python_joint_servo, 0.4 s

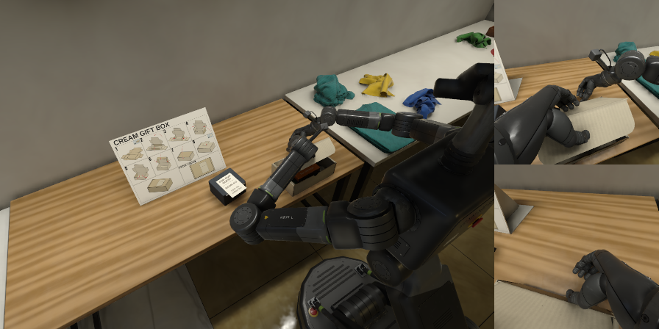R joints 64 24 -71 69 70 -51 58, 592 -32 57, -23 58 -78, 95 -3 -31, 35, tips 15 23 125, 21 72 125, 4 73 126, -12 73 121, -28 75 109. L joints 58 40 -63 122 40 -66 88, 456 23 180, 0 -57 -82, -100 -2 1, 55, tips 16 -12 125, 21 -82 126, 4 -82 125, -12 -84 122, -28 -85 109. Torso joints 297. Base. Camera -129 617 943, 61 -33 -72, -51 -86 -4
right.servo_j([1.123, 0.422, -1.240, 1.204, 1.221, -0.894, 1.011])
right.gripper.move(0.035)
right.move_thumb(0.015, 0.023, 0.125)
right.move_index(0.021, 0.072, 0.125)
right.move_middle(0.004, 0.073, 0.126)
right.move_ring(-0.012, 0.073, 0.121)
right.move_little(-0.028, 0.075, 0.109)
left.servo_j([1.010, 0.692, -1.093, 2.123, 0.703, -1.160, 1.535])
left.gripper.move(0.055)
left.move_thumb(0.016, -0.012, 0.125)
left.move_index(0.021, -0.082, 0.126)
left.move_middle(0.004, -0.082, 0.125)
left.move_ring(-0.012, -0.084, 0.122)
left.move_little(-0.028, -0.085, 0.109)
torso.move(0.297)
base.move(0.000, 0.000, 0.000)

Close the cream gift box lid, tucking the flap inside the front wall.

right.servo_j([1.121, 0.423, -1.241, 1.206, 1.220, -0.892, 1.013])
right.gripper.move(0.037)
right.move_thumb(0.014, 0.020, 0.124)
right.move_little(-0.028, 0.074, 0.109)
left.servo_j([0.845, 0.715, -1.129, 2.171, 0.325, -1.021, 1.576])
left.gripper.move(0.051)
left.move_thumb(0.015, -0.013, 0.125)
left.move_index(0.021, -0.079, 0.126)
left.move_middle(0.004, -0.079, 0.126)
left.move_ring(-0.012, -0.083, 0.122)
left.move_little(-0.027, -0.080, 0.109)
